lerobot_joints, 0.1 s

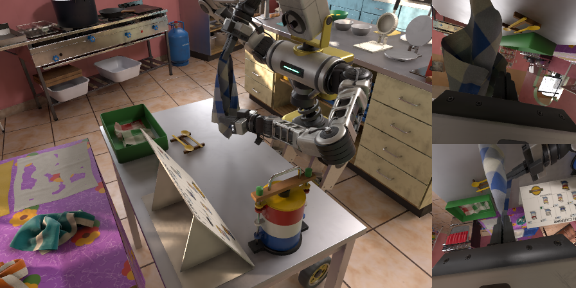R joints 143 45 -86 129 -65 96 -93, 307 -137 382, 52 -1 -86, 3 100 0, 2. L joints 81 33 -112 129 149 31 -76, 347 -94 160, 36 -92 -17, 93 36 0, 2. Torso joints 426. Base. Camera 920 800 757, -43 -71 -56, -84 53 -4
{"right_j1.pos": 143.1, "right_j2.pos": 45.0, "right_j3.pos": -85.8, "right_j4.pos": 129.0, "right_j5.pos": -65.4, "right_j6.pos": 95.9, "right_j7.pos": -93.0, "right_grip.pos": 2, "left_j1.pos": 80.9, "left_j2.pos": 33.4, "left_j3.pos": -112.2, "left_j4.pos": 129.0, "left_j5.pos": 149.5, "left_j6.pos": 31.3, "left_j7.pos": -76.0, "left_grip.pos": 2, "t1.pos": 426.5, "forward.pos": 0.0, "left.pos": 0.0, "turn_left.pos": 0.0}

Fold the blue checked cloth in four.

{"right_j1.pos": 142.6, "right_j2.pos": 46.1, "right_j3.pos": -85.4, "right_j4.pos": 129.6, "right_j5.pos": -65.8, "right_j6.pos": 94.5, "right_j7.pos": -95.8, "right_grip.pos": 1, "left_j1.pos": 83.3, "left_j2.pos": 39.2, "left_j3.pos": -112.8, "left_j4.pos": 131.5, "left_j5.pos": 148.9, "left_j6.pos": 25.3, "left_j7.pos": -75.0, "left_grip.pos": 0, "t1.pos": 427.2, "forward.pos": 0.0, "left.pos": 0.0, "turn_left.pos": 0.0}
